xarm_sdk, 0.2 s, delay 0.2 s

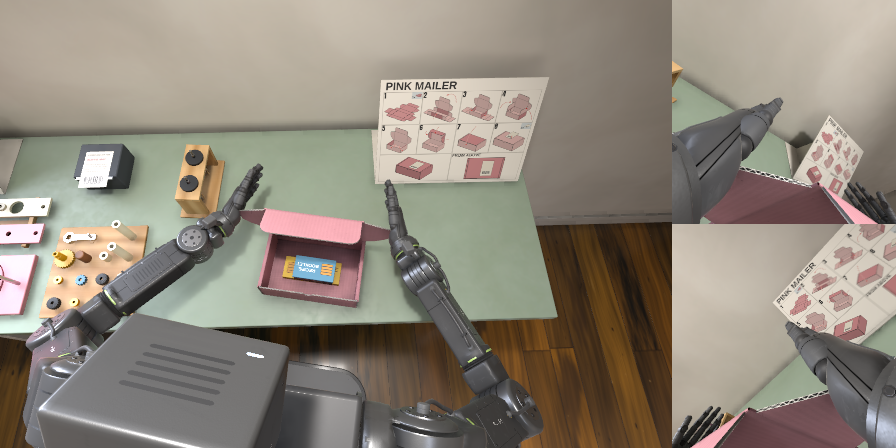R 533 -115 203, 31 95 -7, 94 -32 -10, 25, tips 47 87 63, 23 120 81, 3 129 86, -15 122 82, -33 103 72. L 532 112 203, 32 -94 -7, -94 -33 10, 25, tips 47 -87 63, 22 -120 82, 3 -129 85, -15 -122 82, -34 -105 70. Base. Camera 130 -103 1042, 39 6 -92, 14 -99 0
right.set_servo_cartesian([533.0, -114.9, 203.0, -126.1, -83.0, 17.6])
right.set_gripper_position(262)
right.move_thumb(46.9, 87.1, 62.6)
right.move_index(22.7, 120.4, 81.2)
right.move_middle(3.4, 128.7, 85.7)
right.move_ring(-14.8, 121.7, 82.2)
right.move_little(-33.4, 103.3, 71.7)
left.set_servo_cartesian([532.2, 111.6, 202.9, 127.1, -82.9, -18.1])
left.set_gripper_position(263)
left.move_thumb(47.0, -86.9, 63.0)
left.move_index(22.1, -120.1, 81.8)
left.move_middle(3.1, -128.7, 85.3)
left.move_ring(-15.2, -121.7, 81.6)
left.move_little(-33.6, -104.6, 70.1)
base.move(0.0, 0.0, 0.0)

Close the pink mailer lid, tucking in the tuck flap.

right.set_servo_cartesian([504.8, -102.7, 202.0, -119.3, -83.1, 6.0])
right.set_gripper_position(259)
right.move_thumb(47.1, 87.1, 62.5)
right.move_index(22.7, 120.5, 81.1)
right.move_middle(3.5, 128.4, 85.7)
right.move_little(-33.6, 102.4, 71.6)
left.set_servo_cartesian([504.0, 98.8, 202.3, 119.1, -83.3, -5.3])
left.move_thumb(47.2, -87.3, 62.2)
left.move_index(22.0, -119.7, 82.5)
left.move_middle(3.2, -128.7, 85.2)
left.move_ring(-15.2, -121.7, 81.7)
left.move_little(-33.6, -104.6, 70.6)
base.move(-0.2, 0.0, 0.0)
